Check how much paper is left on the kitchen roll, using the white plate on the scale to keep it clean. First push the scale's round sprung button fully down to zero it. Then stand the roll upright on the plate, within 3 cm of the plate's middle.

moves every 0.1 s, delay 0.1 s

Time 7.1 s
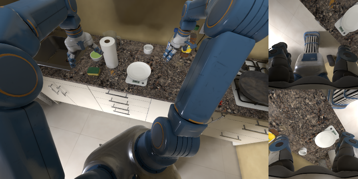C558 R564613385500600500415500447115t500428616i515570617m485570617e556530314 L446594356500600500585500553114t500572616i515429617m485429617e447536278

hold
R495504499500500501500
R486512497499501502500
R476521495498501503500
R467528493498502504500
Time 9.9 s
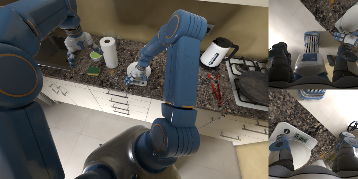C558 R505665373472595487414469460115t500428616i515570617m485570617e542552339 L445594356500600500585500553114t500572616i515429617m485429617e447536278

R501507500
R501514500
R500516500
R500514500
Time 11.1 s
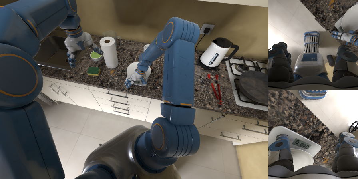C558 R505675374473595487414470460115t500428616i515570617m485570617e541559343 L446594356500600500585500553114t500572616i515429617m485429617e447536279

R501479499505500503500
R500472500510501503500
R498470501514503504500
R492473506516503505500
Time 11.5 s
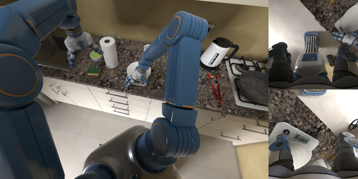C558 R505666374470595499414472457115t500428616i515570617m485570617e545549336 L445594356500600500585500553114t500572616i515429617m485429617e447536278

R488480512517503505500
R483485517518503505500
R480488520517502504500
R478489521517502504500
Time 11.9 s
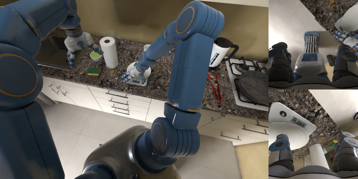C558 R500658379464591522414476455115t500428616i515570617m485570617e547545332 L445594356500600500585500553114t500572616i515429617m485429617e447536278

R478490522518503505500
R478489522518503505500e496506506
R479489521517503505500
R480490521517503504500
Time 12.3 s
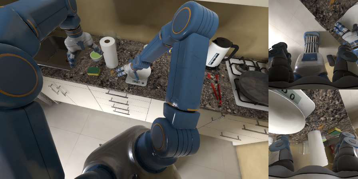C558 R489653390459577549413484453115t500428616i515570617m485570617e543547335 L445594356500600500585500553114t500572616i515429617m485429617e447536278

R478490521518503504500
R478490521518503505500
R478489521517503505500
R479489522517503504500
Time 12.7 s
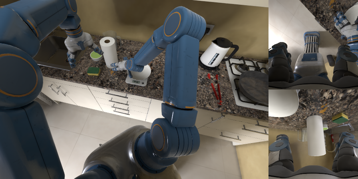C558 R479649399457559569412490453115t500428616i515570617m485570617e538553339 L446594356500600500585500553114t500572616i515429617m485429617e447536278

R479490521518503504500e487521512
R479490521518503505500
R479490521517502505500
R481491518515502504500
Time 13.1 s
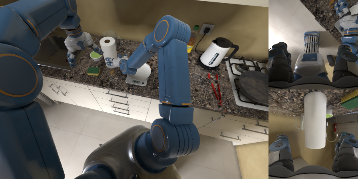C558 R470644409457535583410497456115t500428616i515570617m485570617e531562344 L445594356500600500585500553114t500572616i515429617m485429617e447536278

R486493514512502503500
R492496508507501502500
hold
R500499499501500500500
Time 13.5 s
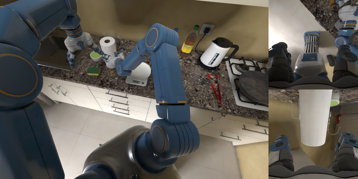C558 R464642414458521588410500457115t500428616i515570617m485570617e527567346 L446594356500600500585500553114t500572616i515429617m485429617e447536278

R501499499
hold
hold
hold
R496500509
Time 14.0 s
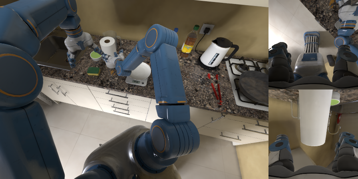C558 R464642414458521588410500457115t500428616i515570617m485570617e527567346 L445594356500600500585500553114t500572616i515429617m485429617e447536278

R492501518
R489503522
R489503523e493514504
R490502523e494515504
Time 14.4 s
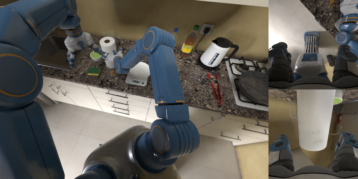C558 R461643422458521588410500457115t500428616i515570617m485570617e524572347 L446594356500600500585500553114t500572616i515429617m485429617e447536278

R491502522
R491502518
R493501513
R497500507
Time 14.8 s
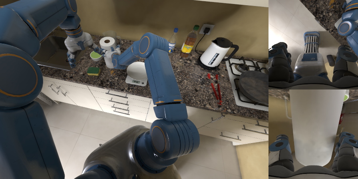C558 R456644431458521588410500457115t500428616i515570617m485570617e520578348 L445594356500600500585500553114t500572616i515429617m485429617e447536278

hold
hold
Rt500502500i500497500
Rt500505500i500495500
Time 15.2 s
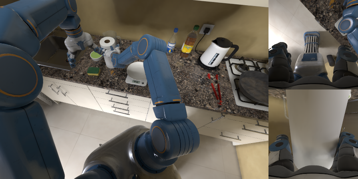C558 R456644433458521588410500457115t500428616i515570617m485571617e520578348 L445594356500600500585500553114t500572616i515429617m485429617e447536278

hold
Rt500504500i500496500
Rt500504500i500496500
Rt500505500i500496500
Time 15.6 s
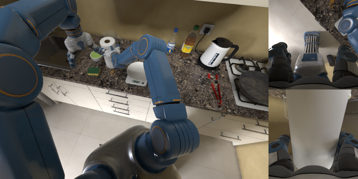C558 R456644433458521588410500457112t500434616i515565618m485571617e520578348 L445594356500600500585500553114t500572616i515429617m485429617e447536278

Ri500501500
Rt500502500i500499500m500497501
Rt500508502i500492502m500492503
Rt500515503i500485503m500486505
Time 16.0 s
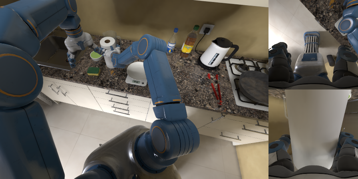C558 R456644433458521588410500457108t500437616i515564617m485570618e520578348 L445594356500600500585500553114t500572616i515429617m485429617e447536278

Rt500518503i500483503m500485505
Rt500518502i500483502m500487503
hold
hold
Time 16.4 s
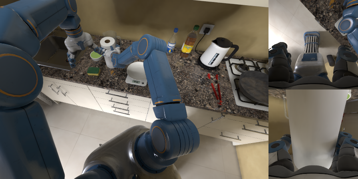C558 R456644433458521588410500457098t500440617i515560618m485562620e520578348 L445594356500600500585500553114t500572616i515429617m485429617e447536278

R500498499t500517501i500485501m500492501
R500490499
R502479499
R507473496t500516501i499485501m499492501
R512472494
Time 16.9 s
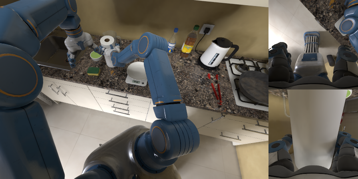C558 R457638432458521588410500457093t500443617i516558618m485560620e522572347 L446595356500600500585500553114t500572616i515429617m485429617e447536278

R515477493t500516500i499484501
R515483493e515484495
R509491496
Ri499483500m499492500
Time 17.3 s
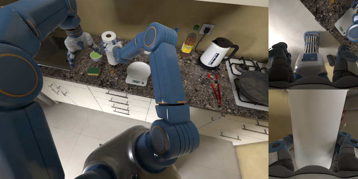C558 R462629429458521588410500457090t500445617i516558618m485559620e527564345 L445594356500600500585500553114t500572616i515429617m485429617e447536278

hold
hold
R501499499
Rt500515499i499483500m499491500
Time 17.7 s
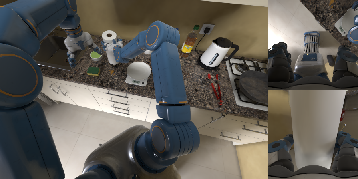C558 R463629429458521588410500457089t500446617i516556618m485558619e527564345 L445594356500600500585500553114t500572616i515429617m485429617e447536278

R506499497
R514499492
R526499487
R536498483
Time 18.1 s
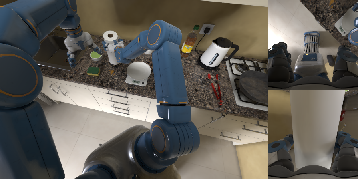C558 R466629428458521588410500457088t500446617i516556618m485558619e529562344 L446594356500600500585500553114t500572616i515429617m485429617e447536278

R543499480
R545499478e532486491
R545500478e532488490
R545500478e529488488
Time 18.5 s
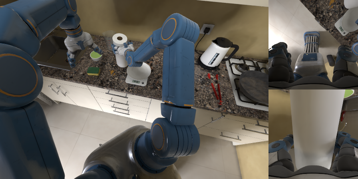C558 R486629418458521588410500457087t500447617i516556618m485558619e545555340 L445594356500600500585500553114t500572616i515429617m485429617e447536278

R545500479e527488487
R544499479e526489486
R540499481
R534500484
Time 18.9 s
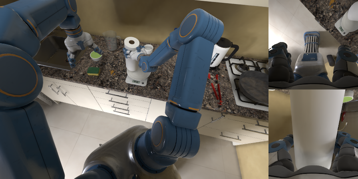C558 R505629409458521588410500457087t500447617i516556618m485558619e556550334 L445594356500600500585500553114t500572616i515429617m485429617e447536278

R524505488
R514513493
R506517498 L500500500
R502515500
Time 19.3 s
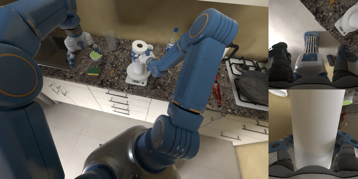C558 R515633404458521588410500457087t500447617i516556618m485558619e559552334 L445594356500600500585500553114t500572616i515429617m485429617e447536278

R500511499
R500507499i498483500
R500504499
R500503499
